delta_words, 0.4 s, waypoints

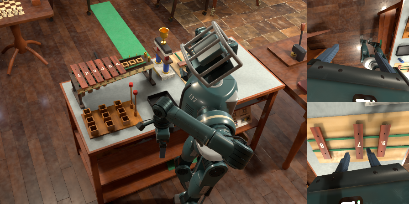R 334 1426 1837, -1 100 -2, -57 1 82, 50. L 53 1068 822, 0 100 0, -9 0 100, 110. Base. Camera 1577, 2 71 70, 100 -2 0

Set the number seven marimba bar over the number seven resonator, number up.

R right 8 down 125 away 8 tipaway 1 cw 10 tipright 1 L right 0 B500500500
